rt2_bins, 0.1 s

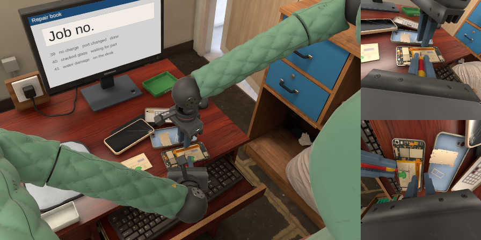R 650 -186 37, 1 -1 -100, 100 9 1, 18. L 586 -150 32, 81 -47 -36, -50 -86 0, 13. Base. Camera 95 211 824, 58 -40 -71, -53 -85 4

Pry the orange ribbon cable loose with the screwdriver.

0 126 126 127 128 128 114 214 128 127 128 128 128 128 255 128 128 128
